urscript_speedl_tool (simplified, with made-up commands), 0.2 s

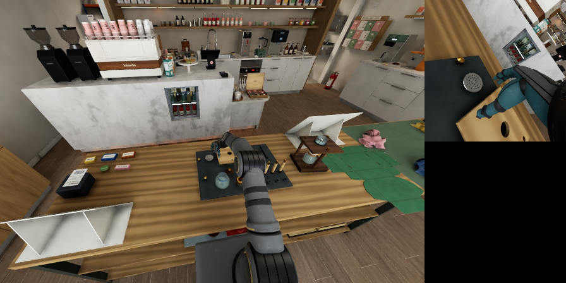R 25 683 669, 0 100 0, -50 0 86, 73, tips 13 -3 105, 20 82 106, 5 82 105. Base. Head -9 41. Camera 1571, 0 66 75, 100 0 0

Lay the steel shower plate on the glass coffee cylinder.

speedl(in_tool([0.076, 0.069, 0.089, 0.01, 0.00, -0.07]), a=5)
rq_move(25)
set_thumb([0.000, 0.000, 0.000])
set_index([0.000, 0.000, 0.000])
set_middle([0.000, 0.000, 0.000])
set_base([0.000, 0.000, 0.00])
set_head([0.00, 0.00])
